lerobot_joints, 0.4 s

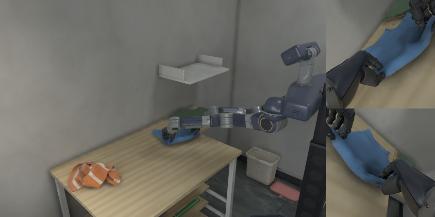R joints -9 57 -52 55 5 -70 57, 648 55 837, 13 -1 -99, 99 -5 13, 4, tips 15 37 124, 21 56 127, 3 57 124, -13 50 122, -28 51 109. L joints -11 71 79 45 -26 -68 -76, 707 232 836, 11 -7 -99, -85 52 -12, 2, tips 16 -40 123, 20 -58 126, 3 -56 126, -13 -51 122, -28 -52 109. Torso joints 537. Base. Camera -325 1406 1735, 63 -67 -39, -74 -67 -3
{"right_j1.pos": -8.8, "right_j2.pos": 56.6, "right_j3.pos": -52.5, "right_j4.pos": 55.5, "right_j5.pos": 5.2, "right_j6.pos": -69.8, "right_j7.pos": 57.2, "right_grip.pos": 5, "right_thumb_x.pos": 15.2, "right_thumb_y.pos": 36.8, "right_thumb_z.pos": 124.2, "right_index_x.pos": 21.4, "right_index_y.pos": 55.6, "right_index_z.pos": 127.0, "right_middle_x.pos": 3.5, "right_middle_y.pos": 56.7, "right_middle_z.pos": 124.3, "right_ring_x.pos": -13.1, "right_ring_y.pos": 50.5, "right_ring_z.pos": 122.1, "right_little_x.pos": -28.0, "right_little_y.pos": 51.0, "right_little_z.pos": 109.4, "left_j1.pos": -10.9, "left_j2.pos": 70.8, "left_j3.pos": 79.3, "left_j4.pos": 44.7, "left_j5.pos": -26.0, "left_j6.pos": -67.9, "left_j7.pos": -75.9, "left_grip.pos": 2, "left_thumb_x.pos": 15.9, "left_thumb_y.pos": -40.4, "left_thumb_z.pos": 122.5, "left_index_x.pos": 20.1, "left_index_y.pos": -57.9, "left_index_z.pos": 126.1, "left_middle_x.pos": 3.1, "left_middle_y.pos": -56.0, "left_middle_z.pos": 125.7, "left_ring_x.pos": -12.9, "left_ring_y.pos": -50.9, "left_ring_z.pos": 122.1, "left_little_x.pos": -28.0, "left_little_y.pos": -51.6, "left_little_z.pos": 109.3, "t1.pos": 537.3, "forward.pos": 0.0, "left.pos": 0.0, "turn_left.pos": 0.0}

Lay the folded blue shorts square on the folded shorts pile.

{"right_j1.pos": -7.9, "right_j2.pos": 60.7, "right_j3.pos": -52.2, "right_j4.pos": 60.3, "right_j5.pos": 8.5, "right_j6.pos": -76.8, "right_j7.pos": 55.5, "right_grip.pos": 0, "right_thumb_x.pos": 21.3, "right_thumb_y.pos": 77.9, "right_thumb_z.pos": 101.2, "right_index_x.pos": 18.7, "right_index_y.pos": 27.5, "right_index_z.pos": 113.7, "right_middle_x.pos": 4.3, "right_middle_y.pos": 47.3, "right_middle_z.pos": 120.1, "right_ring_x.pos": -13.0, "right_ring_y.pos": 49.1, "right_ring_z.pos": 121.4, "right_little_x.pos": -27.5, "right_little_y.pos": 50.5, "right_little_z.pos": 109.4, "left_j1.pos": -13.0, "left_j2.pos": 74.8, "left_j3.pos": 77.3, "left_j4.pos": 50.7, "left_j5.pos": -28.3, "left_j6.pos": -74.4, "left_j7.pos": -73.6, "left_grip.pos": 0, "left_thumb_x.pos": 20.6, "left_thumb_y.pos": -75.4, "left_thumb_z.pos": 102.5, "left_index_x.pos": 19.5, "left_index_y.pos": -32.3, "left_index_z.pos": 114.0, "left_middle_x.pos": 4.7, "left_middle_y.pos": -43.5, "left_middle_z.pos": 119.8, "left_ring_x.pos": -12.7, "left_ring_y.pos": -48.8, "left_ring_z.pos": 121.3, "left_little_x.pos": -27.9, "left_little_y.pos": -51.0, "left_little_z.pos": 109.3, "t1.pos": 537.9, "forward.pos": 0.1, "left.pos": 0.0, "turn_left.pos": 0.0}
